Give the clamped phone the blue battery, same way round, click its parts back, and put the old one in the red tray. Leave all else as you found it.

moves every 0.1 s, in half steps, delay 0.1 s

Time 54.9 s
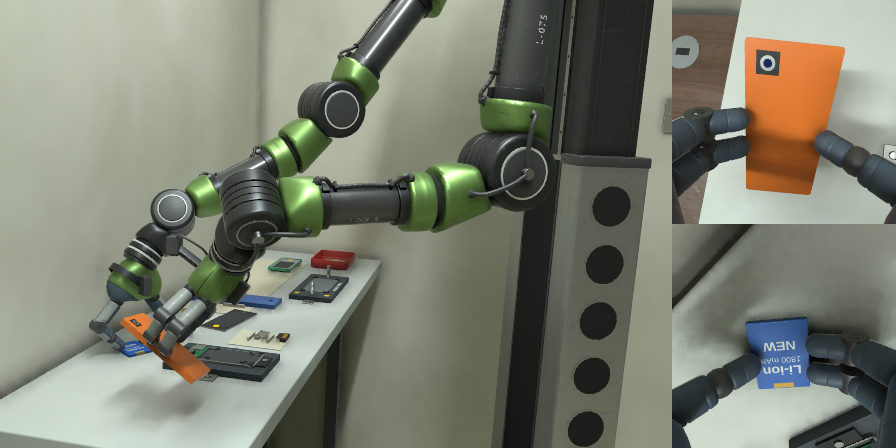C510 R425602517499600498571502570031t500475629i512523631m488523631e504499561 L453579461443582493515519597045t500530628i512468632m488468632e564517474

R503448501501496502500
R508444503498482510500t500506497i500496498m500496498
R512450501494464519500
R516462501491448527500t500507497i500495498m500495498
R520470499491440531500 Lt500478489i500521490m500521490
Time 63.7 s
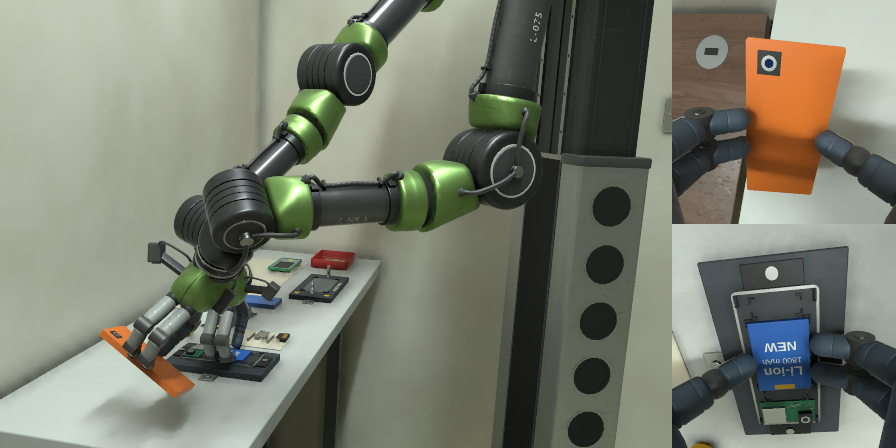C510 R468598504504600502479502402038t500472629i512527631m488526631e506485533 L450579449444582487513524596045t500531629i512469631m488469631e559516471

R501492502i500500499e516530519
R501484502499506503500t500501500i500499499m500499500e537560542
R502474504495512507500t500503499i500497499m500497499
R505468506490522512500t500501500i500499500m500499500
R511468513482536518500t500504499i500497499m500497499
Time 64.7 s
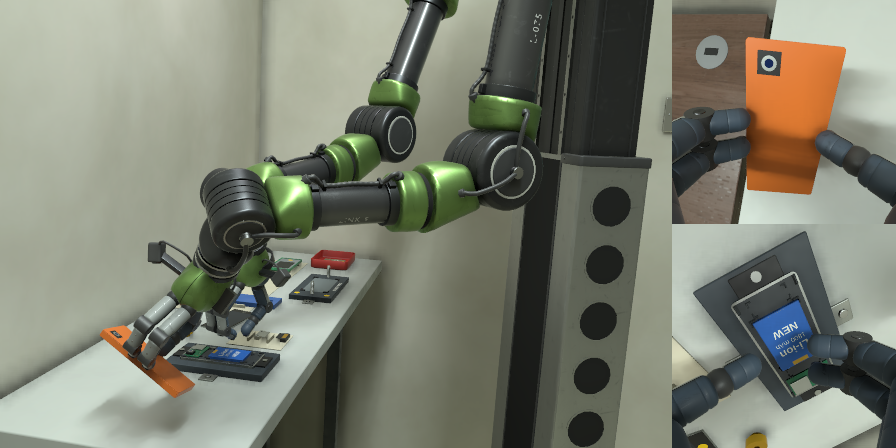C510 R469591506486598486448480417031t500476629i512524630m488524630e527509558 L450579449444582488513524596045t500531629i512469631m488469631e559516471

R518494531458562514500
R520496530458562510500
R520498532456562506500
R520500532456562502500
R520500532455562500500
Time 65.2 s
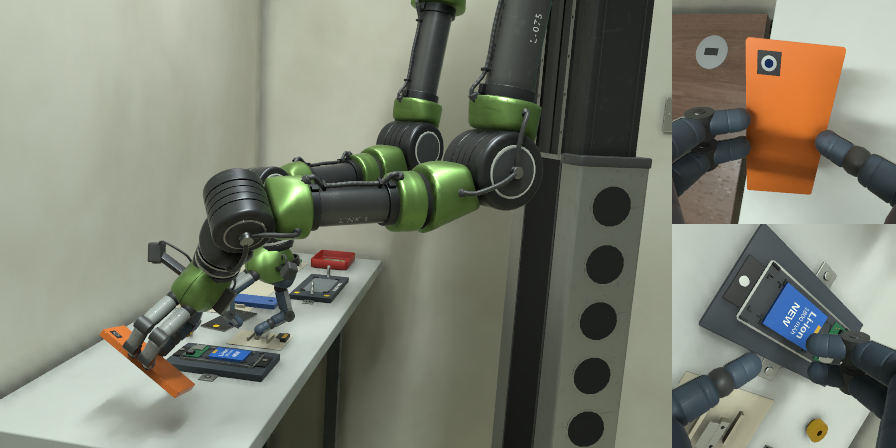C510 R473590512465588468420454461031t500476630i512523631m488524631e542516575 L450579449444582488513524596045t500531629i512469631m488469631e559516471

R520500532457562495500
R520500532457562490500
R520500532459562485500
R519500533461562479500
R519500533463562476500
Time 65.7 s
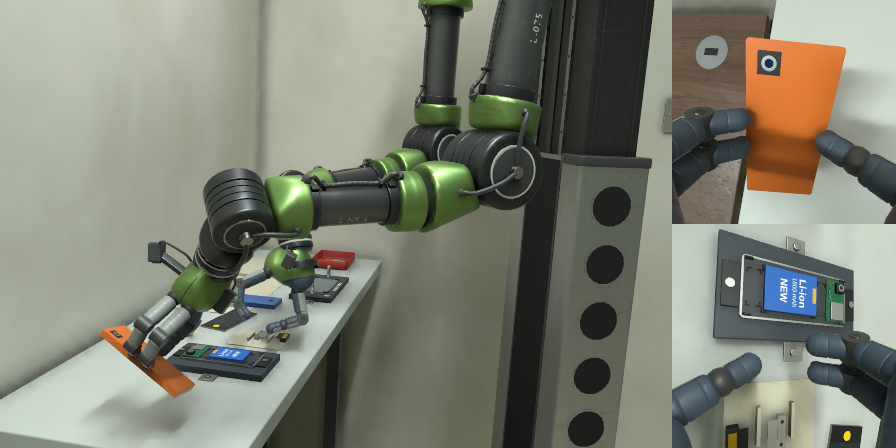C510 R476590518454580461411455513031t500476630i512523631m488524631e556517586 L450579449444582487513524596045t500531629i512469631m488469631e559516471

R518500531467560469500
R520498530471560468500
R519498529475560463500
R519498529479562461500
R517498530482562460500
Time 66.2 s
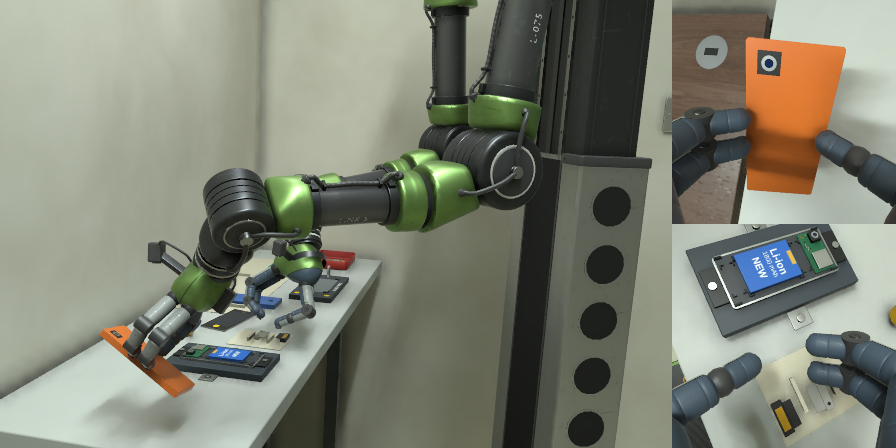C510 R480590525456582464420482557031t500476630i512523631m488524631e565516590 L450579449444582487513524596045t500531629i512469631m488469631e559516471

R517498530486562458500
R516498528490560458500
R515498526494560456500
R515498526498560456500
R515500526501562457500
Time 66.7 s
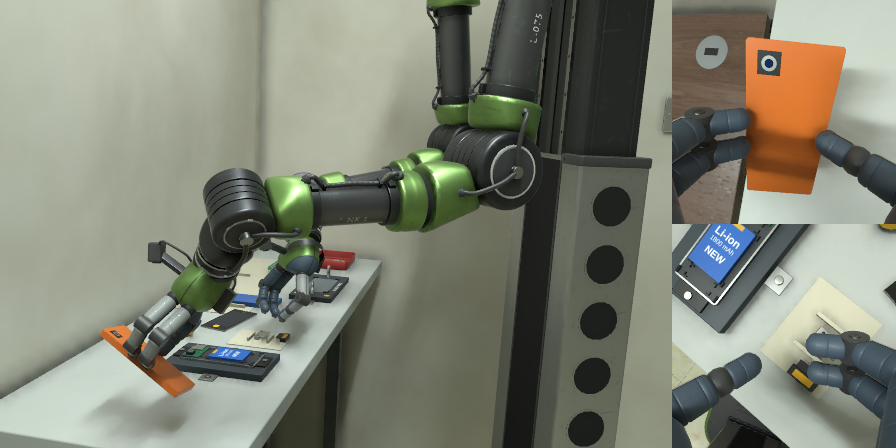C510 R483590530468591474451508587031t500476630i512523631m488524631e569515591 L450579449444582487513524596045t500531629i512469631m488469631e559516471

R514502524505562457500
R514504524508562458500
R512508521511562459500
R512514519513560462500
R509526513512548470500
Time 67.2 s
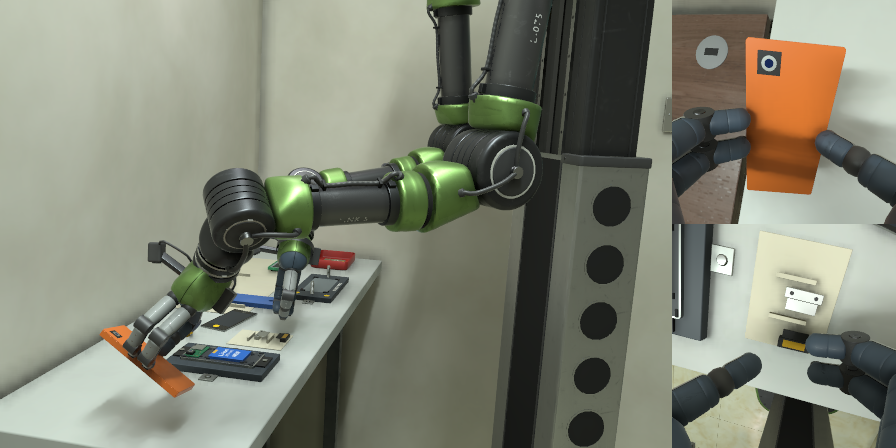C510 R486591535486598486491512599031t500476630i512523631m488524631e569515591 L450579449444582487513524596045t500531629i512469631m488469631e559516471

R506532508509534478500
R502524504
R501514502
hold
hold
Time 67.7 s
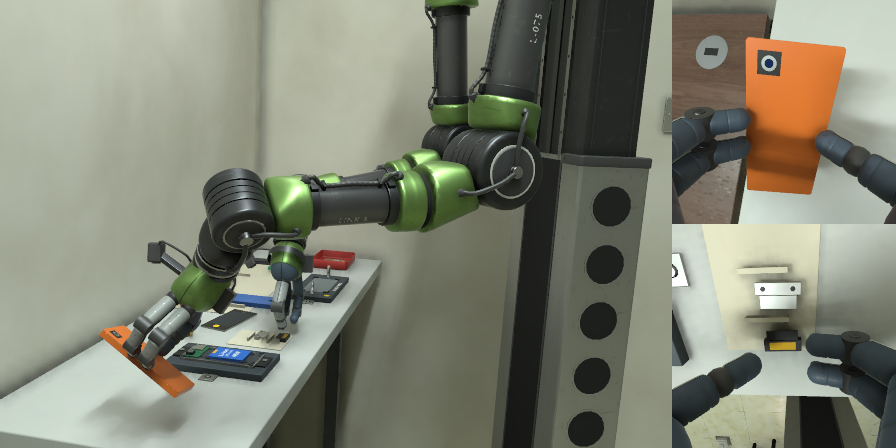C510 R487596537499600494515506599031t500476630i512523631m488524631e566516590 L450579449444582487513524596045t500531629i512469631m488469631e559516471

Lt500478490i500520490m500520490
hold
R501506502
R498516501
R498524501
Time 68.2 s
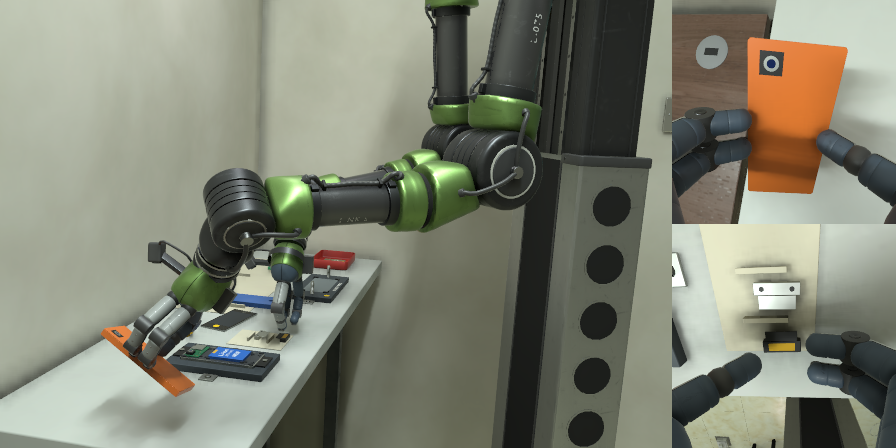C510 R487597537499600494515506599031t500476630i512523631m488524631e566516590 L450579449444582487513524596045t500532630i512470630m488470630e559516471

R497524499 Lt500476488
R500518500
R500510500
hold
Rt500501500i500499500m500499500
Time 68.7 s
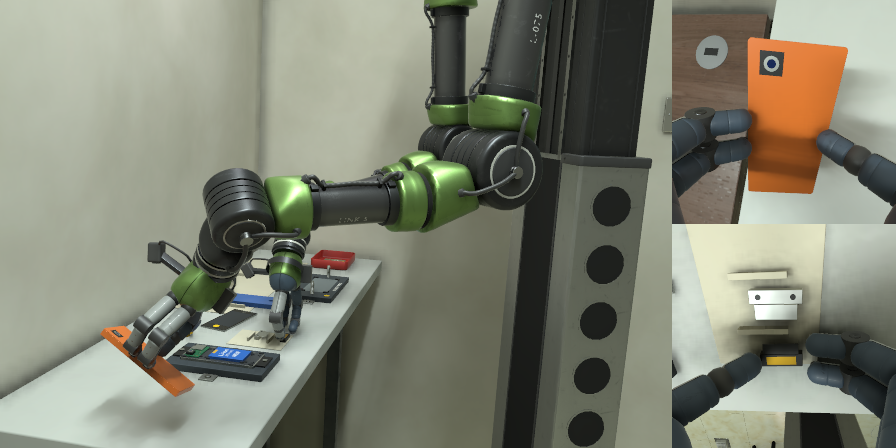C510 R486601537499600494515506599031t500476630i512523631m488524631e564516589 L450579449444582487513524596045t500532630i512470630m488470630e559516471

Rt500505500i500494500m500494500
Rt500505500
Rt500505500i500494500m500494500
Rt500505500i500494500m500494500
Rt500501500i500494500m500499500
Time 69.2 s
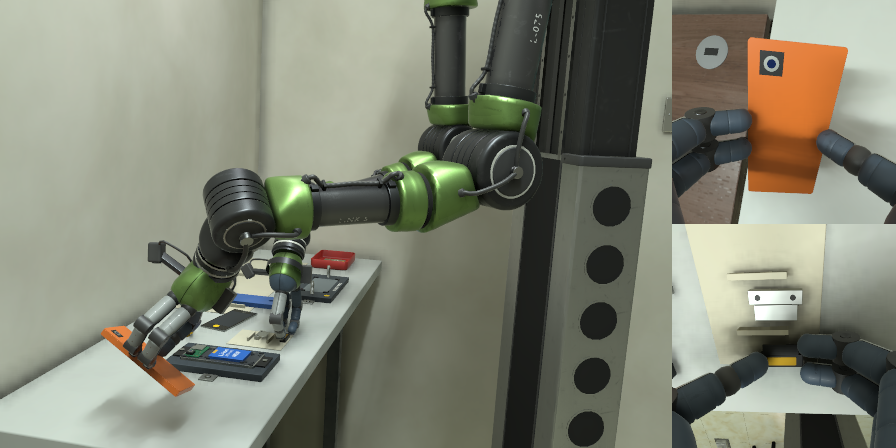C510 R486601537499600494515506599020t500480630i512517631m488519631e564516589 L450579449444582487513524596045t500532630i512470630m488470630e559516471

R503500501i500499499m500498499
Rt500508495i500495496m500494496
Rt500515491i500490494m500489494
Rt500519487i500487492m500486492
Rt500519488i500487493m500486493 Lt500476487i500518492m500518492
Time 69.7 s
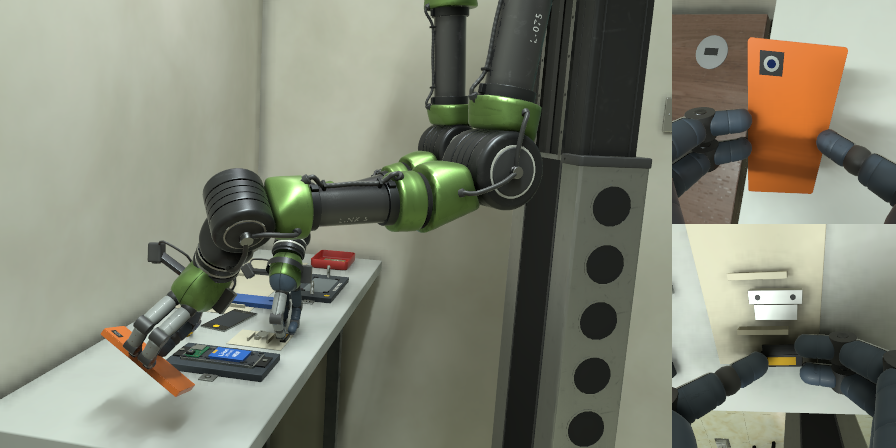C510 R486601537499600494515506599020t500480630i512516631m488518631e564516589 L450579449444582487513524596045t500532630i512470630m488470630e559516471

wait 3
R502492499501498502500
R502482499
R502466499
R500452496499500503500
R494446474496500509500
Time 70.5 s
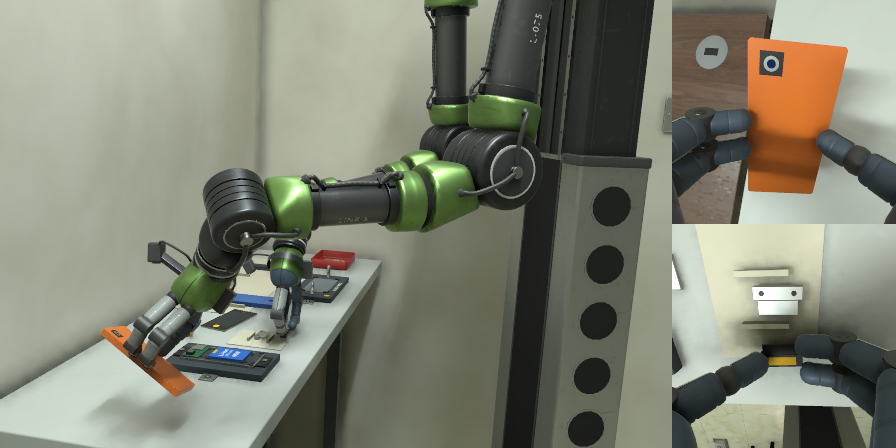C510 R487598537499600494515506599020t500480630i512516631m488518631e565516590 L450579449444582487513524596045t500532630i512470630m488470630e559516471

R487450446492502515500
R481464416
R473478395495502507500
R468488382496502502500
R468496382497502499500
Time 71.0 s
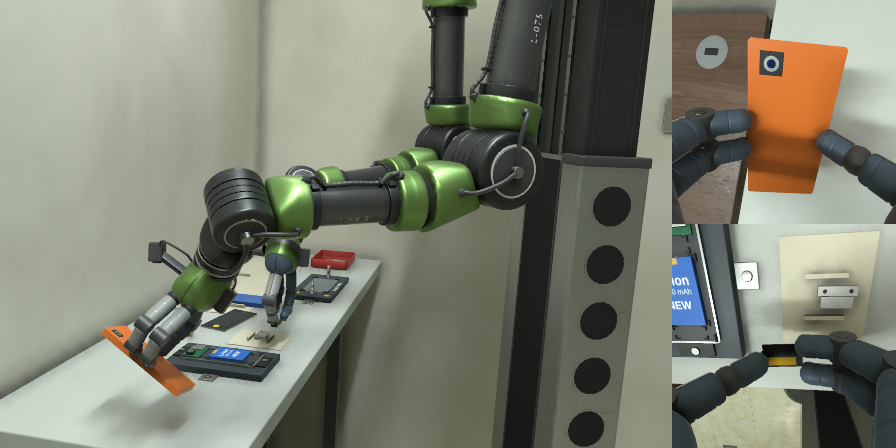C510 R482590523492599491515510598020t500480630i512516631m488518631e563516590 L451579449444582487513524596045t500532630i512470630m488470630e559516471

R471504392501502493500
R477512409505502488500
R485522438505502488500
R492530466504500491500
R498526487
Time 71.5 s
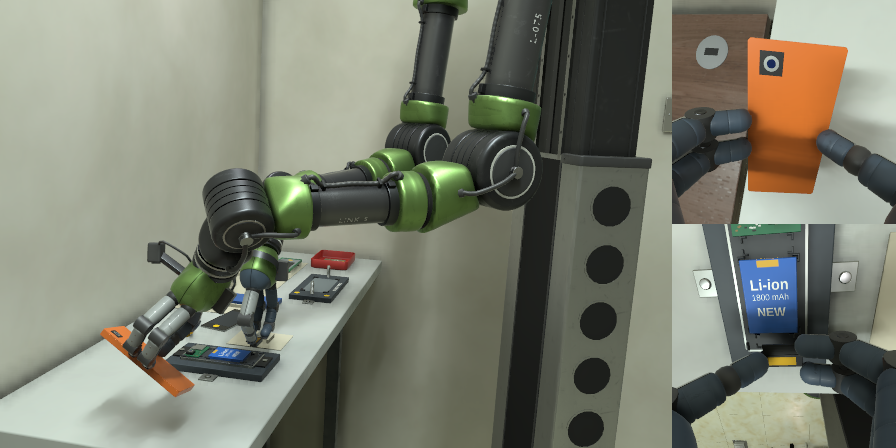C510 R477592504497600493517507598020t500480630i512516631m488518631e547516579 L450579449444582487513524596045t500532630i512470630m488470630e559516471

hold
hold
hold
Lt500475486i500518493m500518493
hold
R500502500
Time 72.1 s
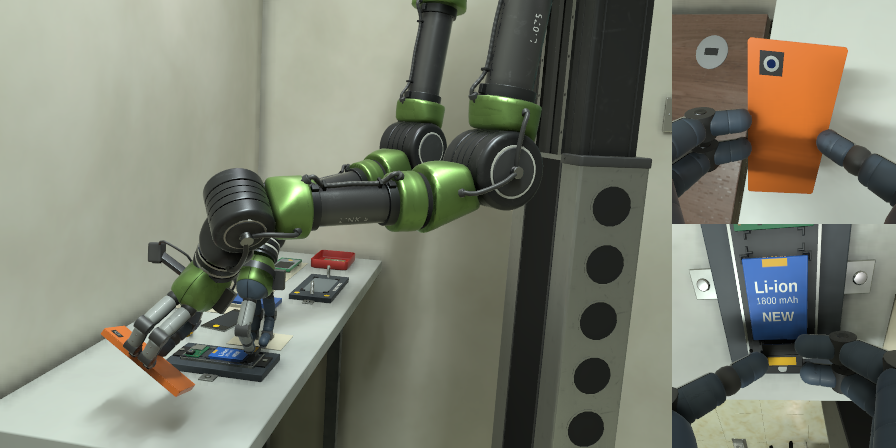C510 R477595503499600494517506598020t500480630i512516631m488518631e544516577 L450579449444582487513524596045t500532630i512470630m488470630e559516471

R498506501500502500500
R496508500
R496510502
R498510501
R501510502
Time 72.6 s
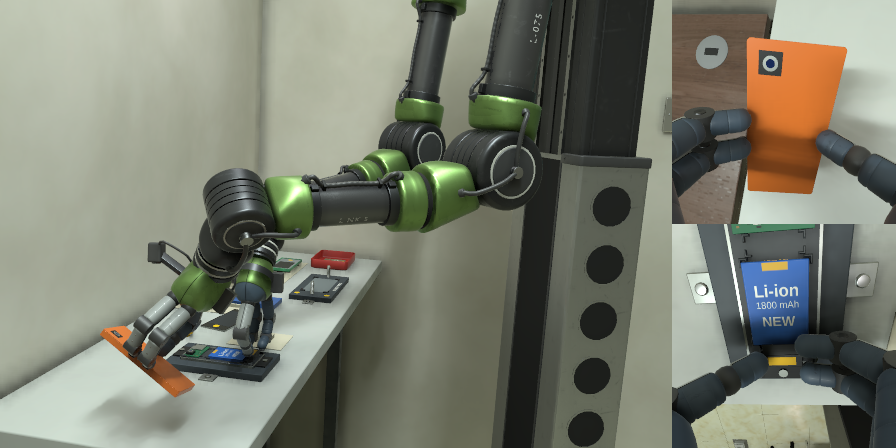C510 R476596503499600494517506598020t500480630i512516631m488518631e543516576 L450579449444582487513524596045t500531629i512469631m488469631e559516471

R503512501
R503516501
R503522501
R501528502
R501528502
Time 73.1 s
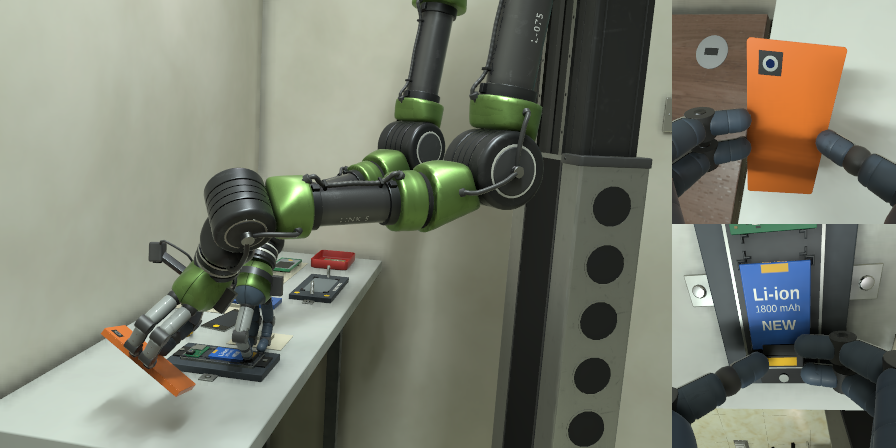C510 R476598503499600493518507598020t500481629i512516630m488519631e543516576 L451579449444582487513524596045t500531629i512469631m488469631e559516471

R502528504
hold
hold
R502512504
R502500504t500513493i500489496m500488496
R502496504t500505498i500496499m500496499
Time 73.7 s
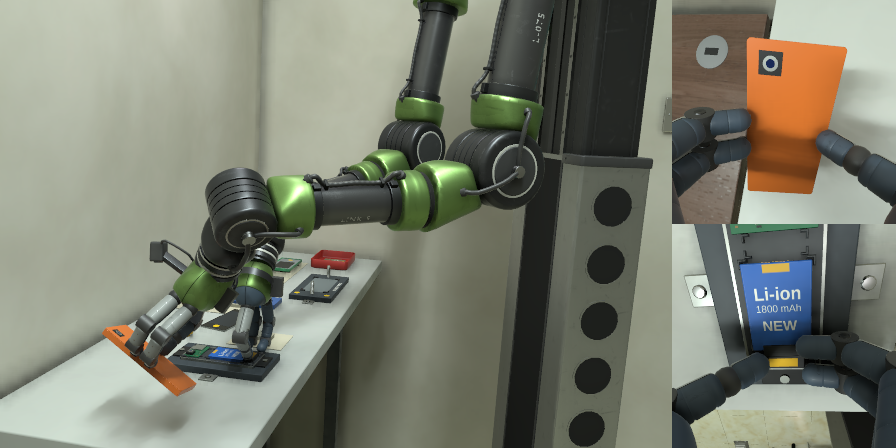C510 R476598503498600493518507598020t500481629i512517630m488520630e543516576 L451579449444582487513524596045t500531629i512469631m488469631e558516471

Rt500499500i500501500m500501500
Rt500498500i500502500m500502500
Rt500496500i500504500m500504500
Ri500505500m500503500
hold
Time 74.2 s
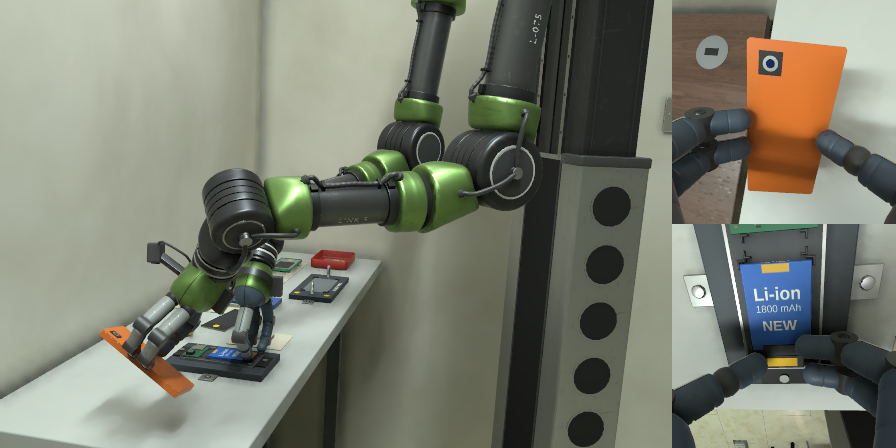C510 R476598503499600494518506598023t500479629i512516630m488521630e543516576 L450579449444582487513524596045t500531629i512469631m488469631e559516471

Ri500506500
hold
R502492504i500506500
R502484504t500499500i500505500
R503472505497500504500i500502500m500501500
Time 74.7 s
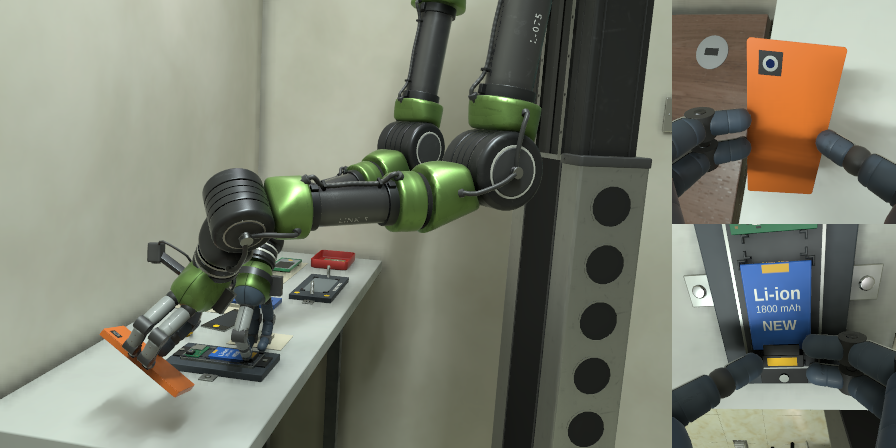C510 R476597503499600494517506598028t500477629i512522630m488523630e543516576 L450579449444582488513524596045t500531629i512469631m488469631e559516471

R503460514495502507500t500499500
R504462540492504511500i500500501
R504470567493506513500t500499501
R505484596496506509500
R504492612498508505500t500499500
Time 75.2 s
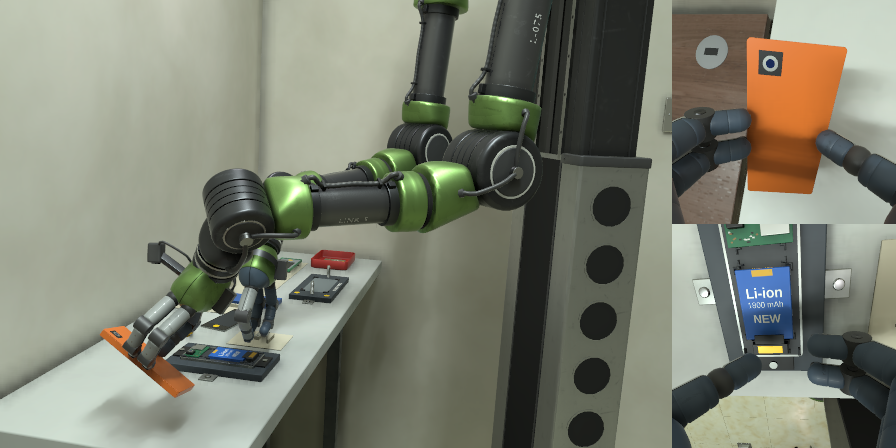C510 R476591508494599491519510598031t500476629i512524630m488524630e550517582 L450579449444582488513524596045t500531629i512469631m488469631e559516471

R503498619501508502500
R502502617503508501500
R503508606504508496500
R502518590506506490500
R502530562507504487500
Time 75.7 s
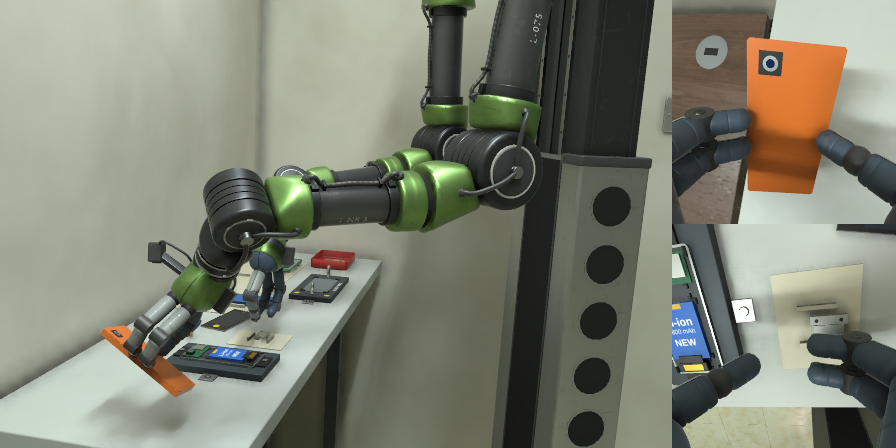C510 R477591530492599491524511597032t500475629i512524631m488524630e561516588 L450579449444582487513524596045t500531629i512469631m488469631e559516471

R502536535505502488500
R501528515
R503516505
hold
hold
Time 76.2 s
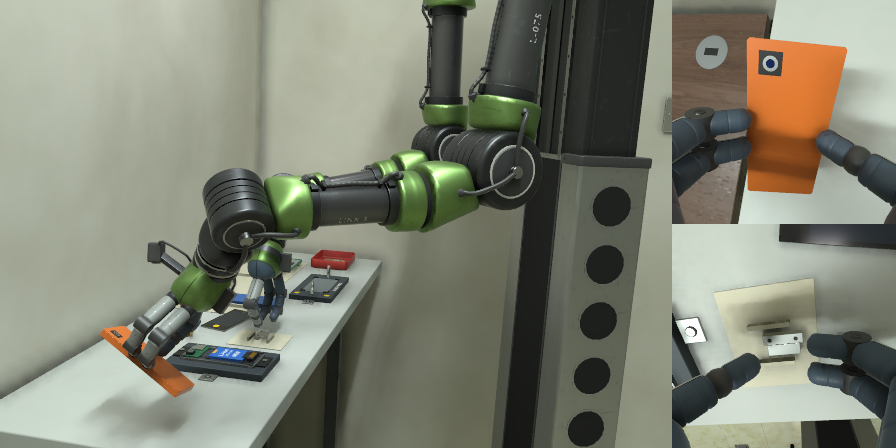C510 R477596539498600494526506596032t500475629i512524631m488524630e560516587 L450579449444582487513524596045t500531629i512469631m488469631e559516471

hold
hold
R500510500500502500500
R502522499500504500500
R502526499 Lt500475485i500518493
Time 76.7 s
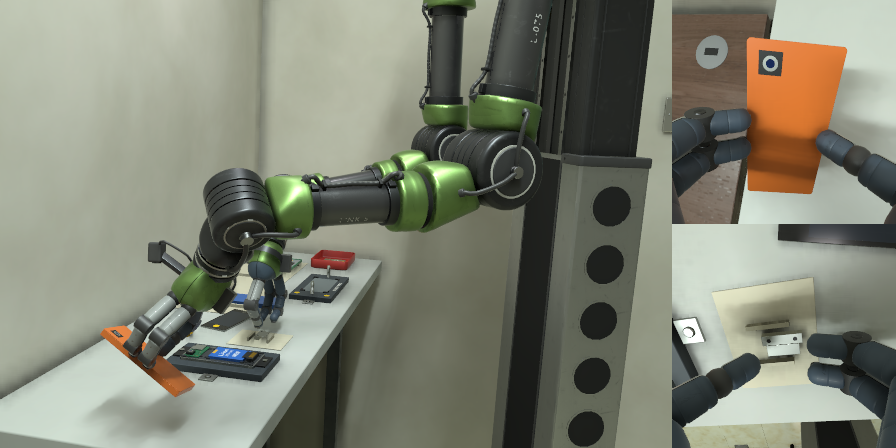C510 R477597539498600494526506596032t500475629i512524631m488524630e560516587 L450579449444582487513524596045t500531629i512469631m488469631e559516471

R502524499
hold
R501508502
hold
Rt500504500i500496500m500496500
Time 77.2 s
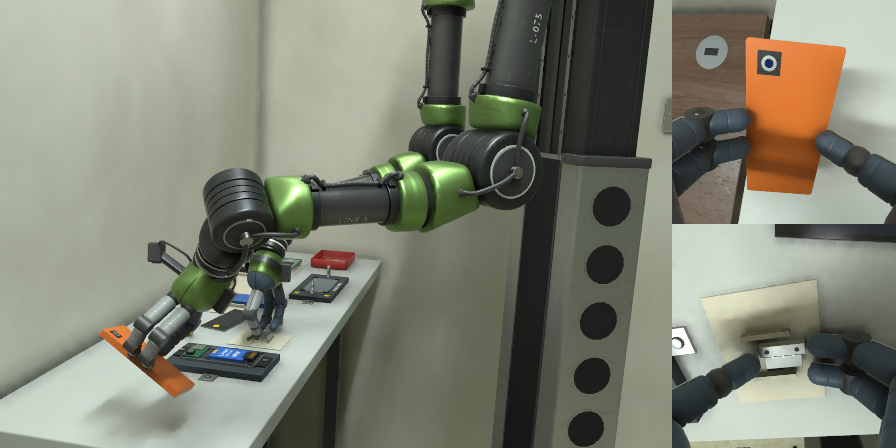C510 R477601538498600494528506596032t500475629i512524631m488524630e559517587 L450579449444582487513524596045t500531629i512469631m488469631e559516471

Rt500505500i500495500
Ri500495500m500496500
Rt500505500i500495500m500496500
Ri500499500m500496501
Rt500499500m500496501
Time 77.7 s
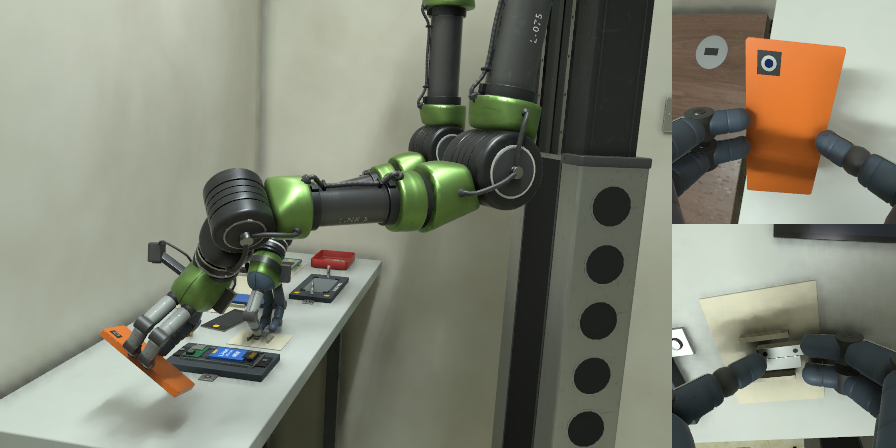C510 R477601538498600494528506596023t500479629i512520631m488519630e559517587 L450579449444582487513524596045t500531629i512469631m488469631e559516471

R503500501t500501499m500500501
Rt500505497i500496498m500498498
Rt500505498
hold
Rt500506498m500497499
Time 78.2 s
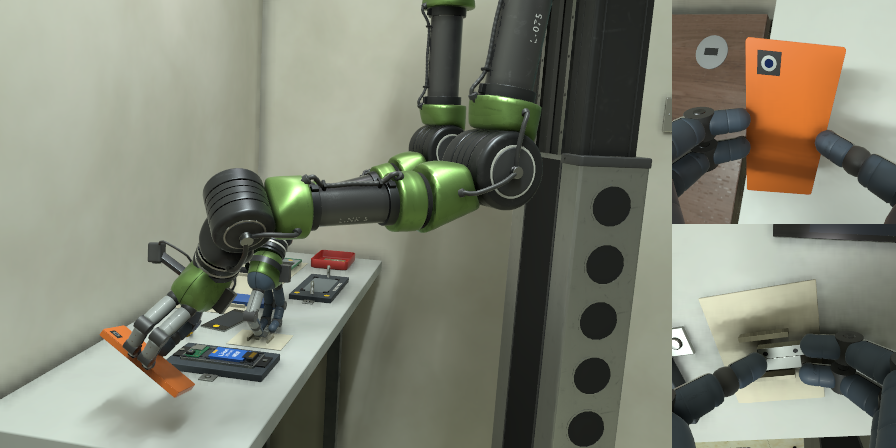C510 R477601538498600494528506596022t500479629i512520631m488518630e559517587 L450579449444582487513524596045t500531629i512469631m488469631e559516471

Ri500495498
Rt500506497m500496498
hold
Rt500508497i500494498m500495498
hold
Rt500509495i500493497m500494497
R503496501
R503488501
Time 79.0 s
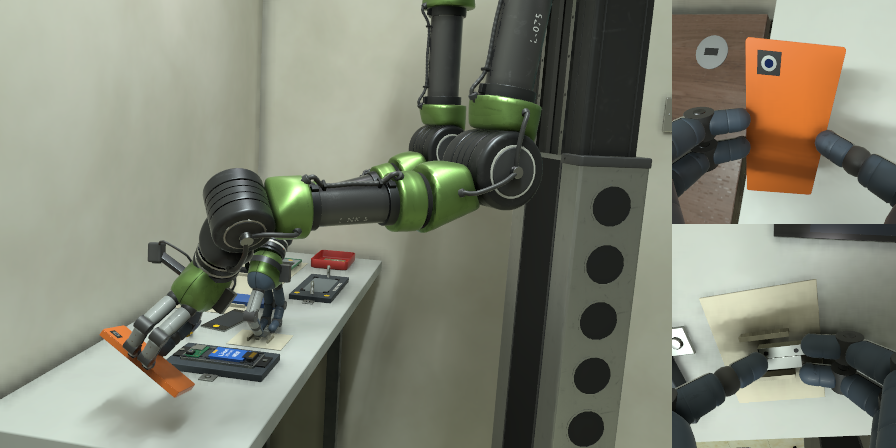C510 R477601538498600494528506596022t500480630i512520631m488518631e559516587 L450579449444582487513524596045t500531629i512469631m488469631e559516471

R500474500t500510494i500491496m500493496
R500458500501500502500
R493448486499500507500
R483446461495500513500t500512494i500490496m500492496
R467456434492498515500
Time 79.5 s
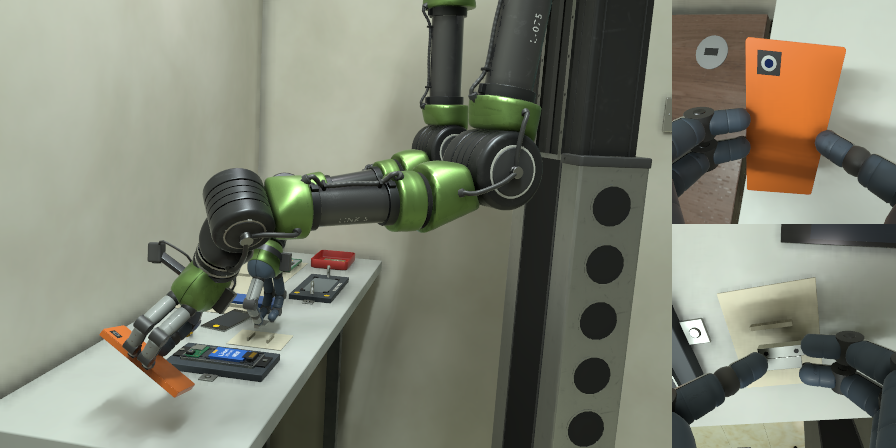C510 R476594537496600494528507596022t500480629i512520631m488518630e561516587 L450579449444582487513524596045t500531629i512469631m488469631e559516471

R453472410t500513493i500489496m500491495
R443484394
R439492387
R444500392501498497500t500514492i500488495m500490495
R450506404504498491500
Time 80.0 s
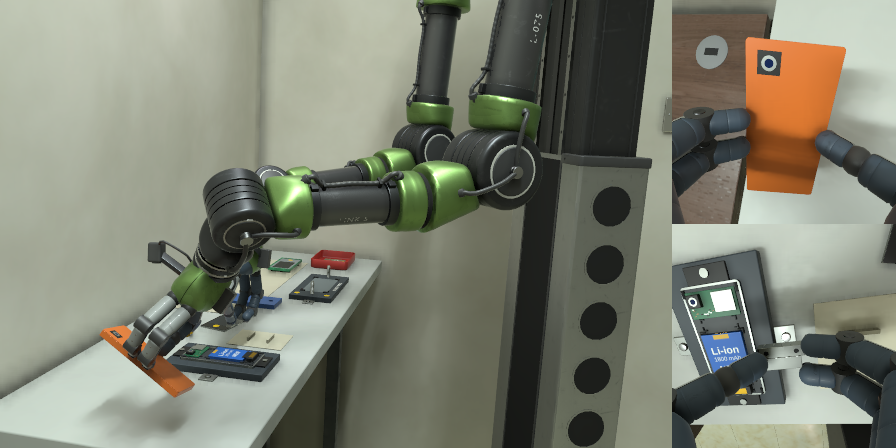C510 R466590518491599491526511596022t500480629i512520631m488518630e551517583 L450579449444582487513524596045t500531629i512469631m488469631e559516471

R462516427505498487500t500515491i500487494m500489494
R478528455505500488500
R489530479503500492500t500516490m500488493
hold
R500508500t500517489i500486493m500487493
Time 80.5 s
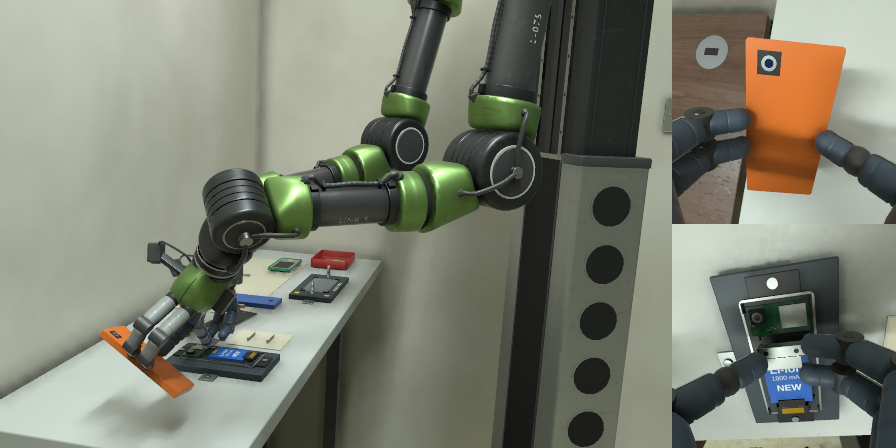C510 R460595506498600494526506596022t500480629i512520631m488518630e535514572 L450579449444582487513524596045t500531629i512469631m488469631e559516471

hold
hold
hold
R503504501
R502508504
R502510504
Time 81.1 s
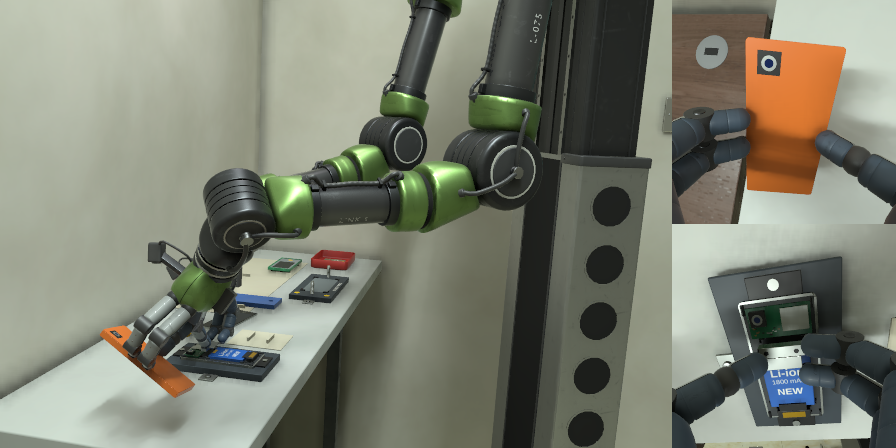C510 R460595506498600494526506596022t500480629i512520631m488518630e534514572 L450579449444582487513524596045t500531629i512469631m488469631e559516471

R501508502
R503508501
R503510501
R503514501
R501518502
